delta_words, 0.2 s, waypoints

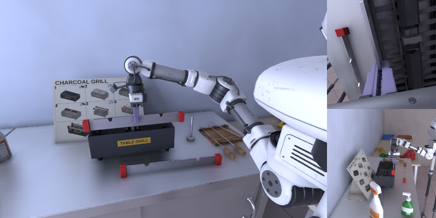R -110 294 635, 0 100 -1, -24 1 97, 5. Base. Camera 479, 0 36 93, 100 -1 0

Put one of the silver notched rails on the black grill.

R left 18 down 7 away 14 tipaway 0 close 4
